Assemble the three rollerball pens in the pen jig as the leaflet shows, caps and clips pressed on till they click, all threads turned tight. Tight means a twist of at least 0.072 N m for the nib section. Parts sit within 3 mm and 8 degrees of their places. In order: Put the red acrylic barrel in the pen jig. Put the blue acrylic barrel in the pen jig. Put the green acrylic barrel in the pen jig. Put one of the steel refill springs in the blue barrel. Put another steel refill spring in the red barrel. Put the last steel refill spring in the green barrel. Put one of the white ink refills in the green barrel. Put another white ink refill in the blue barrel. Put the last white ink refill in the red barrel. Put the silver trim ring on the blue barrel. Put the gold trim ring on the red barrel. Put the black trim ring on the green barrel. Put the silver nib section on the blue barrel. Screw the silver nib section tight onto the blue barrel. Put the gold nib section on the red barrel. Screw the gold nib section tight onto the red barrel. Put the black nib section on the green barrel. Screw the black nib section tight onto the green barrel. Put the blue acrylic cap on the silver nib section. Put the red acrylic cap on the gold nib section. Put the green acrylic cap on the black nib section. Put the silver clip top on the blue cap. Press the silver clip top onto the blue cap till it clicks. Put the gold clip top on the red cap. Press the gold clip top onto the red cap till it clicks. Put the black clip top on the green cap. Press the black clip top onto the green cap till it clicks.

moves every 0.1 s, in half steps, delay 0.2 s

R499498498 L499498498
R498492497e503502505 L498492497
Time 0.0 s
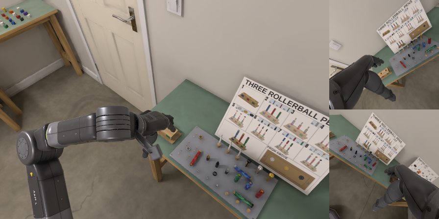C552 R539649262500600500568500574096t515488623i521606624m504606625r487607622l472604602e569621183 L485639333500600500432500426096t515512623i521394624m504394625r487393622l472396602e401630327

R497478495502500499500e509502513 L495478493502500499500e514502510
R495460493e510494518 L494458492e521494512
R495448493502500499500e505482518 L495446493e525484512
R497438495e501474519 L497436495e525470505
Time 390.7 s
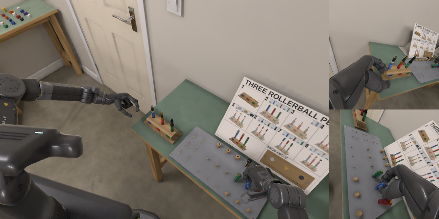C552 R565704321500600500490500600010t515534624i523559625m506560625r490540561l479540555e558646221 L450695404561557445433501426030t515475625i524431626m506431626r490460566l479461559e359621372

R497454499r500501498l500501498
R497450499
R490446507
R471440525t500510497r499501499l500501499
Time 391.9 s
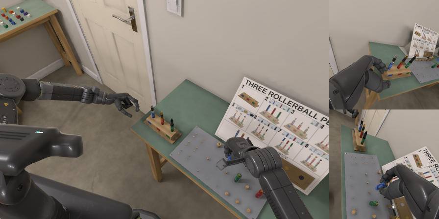C552 R545682339500600499489501599010t515534624i523559625m506560625r490542556l478542551e567634239 L450695404561557445433501426030t515475625i524431626m506431626r490460566l479461559e359621372

R414472576e500436616
R414474576
R412472577
R412472577
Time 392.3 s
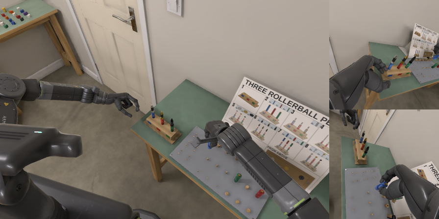C552 R529677354500600499489501599010t515534624i523559625m506560625r490542556l478542551e569623261 L450695404561557445433501426030t515475625i524431626m506431626r490460566l479461559e359621373

R416474575e462452614
R414474576
R414474576
R416474575
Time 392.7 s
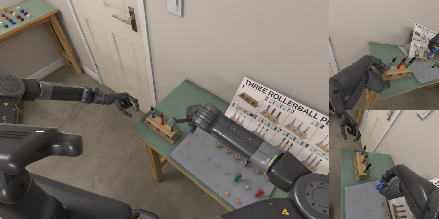C552 R512673369500600499489501599010t515534624i523559625m506560625r490542556l478542551e564613284 L450695404561557445433501426030t515475625i524431626m506431626r490460566l479461559e359621372

R416474575
R416474575e429474590
R416474575
R414472576
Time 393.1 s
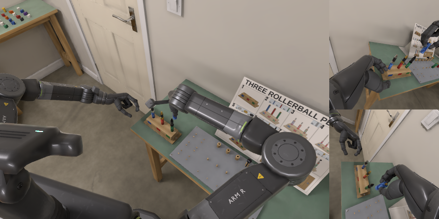C552 R496668384500600499490501599010t515534624i523559625m506560625r490542556l478542551e553607304 L450695404561557445433501426030t515475625i524431626m506431626r490460566l479461559e359621372

R419480573t500511497m500494497r500501500
R429502563t500510497
R446522549t500512497e441514552
R469534526t501513496i499495498m500493497e462512533
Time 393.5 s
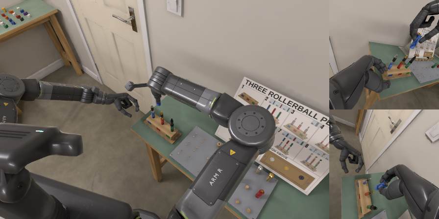C552 R479664399500600499489501599010t515534624i523559625m506560625r490542556l478542551e538604319 L450695404561557445433501426030t515475625i524431626m506431626r490460566l479461559e359621372

R490534510t501514495i499494498m500492497e486512515
R502532499e500518507
R502524496t501513496i500495499
Rt501509498i500497500m499494498
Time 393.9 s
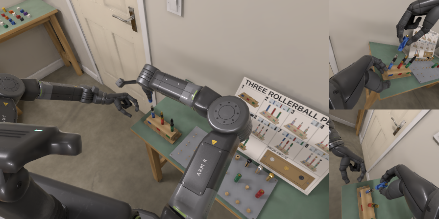C552 R471669406500600499490501599010t515534624i523559625m506560625r490543556l478542551e530606326 L449695404561557445433501426030t515475625i524431626m506431626r490460566l479461559e359621372

Ri499496499
hold
hold
hold
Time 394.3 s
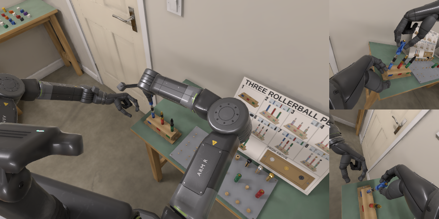C552 R472673406500600500490500599010t515534624i524559625m506560625r490543556l478542551e530608327 L450695404561557445433501426030t515475625i524431626m506431626r490460566l479461559e359621372

hold
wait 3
R504498495
hold
hold
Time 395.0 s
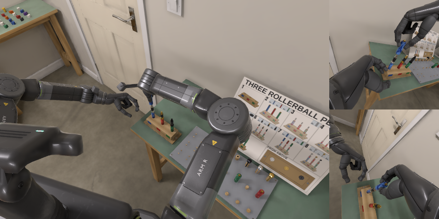C552 R472673406500600500489500599010t515534625i523559625m506560625r490543556l478542551e530608327 L450695404561557445433501426030t515475625i524431626m506431626r490460566l479461559e359621372

hold
R502500496503502501500
R501502494t501514495i499495498m500492496
R503502493506500501500t501515495i499494498
R503502493
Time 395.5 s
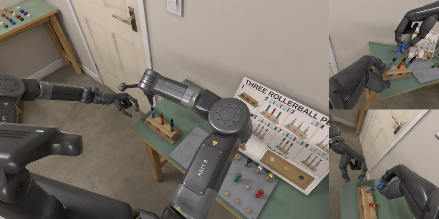C552 R472673405500600500490500599010t515534625i523559625m506560625r490543556l478542551e531608327 L450695404561557445433501426030t515475625i524431626m506431626r490460566l479461559e359621372

R502508496503500501500
R501514497
R501524497
R501532497
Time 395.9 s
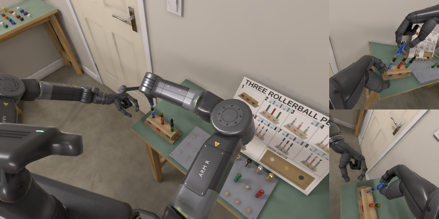C552 R472674405500600503490497599009t515535624i523559625m506560625r490543556l478542551e532609326 L450695404561557445433501426030t515475625i524431626m506431626r490460566l479461559e359621372

R501540497
R501544497
R501536497
R501528497e498510504
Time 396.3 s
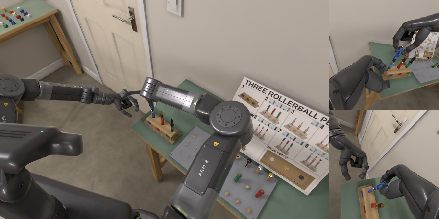C552 R472680405500600503490497599009t515535624i523559625m506560625r490543556l478542551e532612327 L450695404561557445433501426030t515475625i524431626m506431626r490460566l479461559e359621372

R501518497
R501516497
R502518496500500500500t501517494i499493497m500491496
R503514498t501519493i499492497m500490496
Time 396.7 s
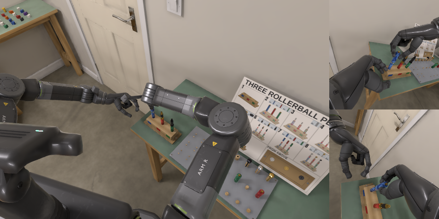C552 R472685405499600503490497599009t515535624i523559625m506560625r490543556l478542551e532614328 L450695404561557445433501426030t515475625i524431626m506431626r490460566l479461559e359621372

R505506497t501521492i499491497m500489496
R502498496
R502492496
R502488496t501520493
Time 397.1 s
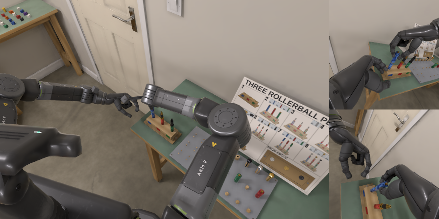C552 R472686405499600504490496599008t515535624i524558624m506560625r490543556l478542551e532615328 L450695404561557445433501426030t515475625i524431626m506431626r490460566l479461559e359621372

R502488496
Rt500514496i498495498m500491496
hold
Rt501514495
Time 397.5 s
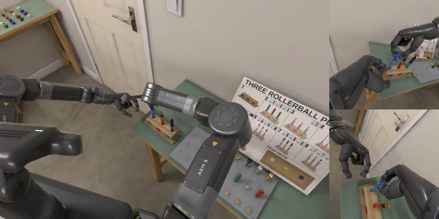C552 R472684405500600503490497599009t515535624i524558625m506560625r490543556l478542551e532614328 L450695404561557445433501426030t515475625i524431626m506431626r490460566l479461559e359621372

hold
hold
R501500497t501512496i499496499m499493497
R501504497t501511497
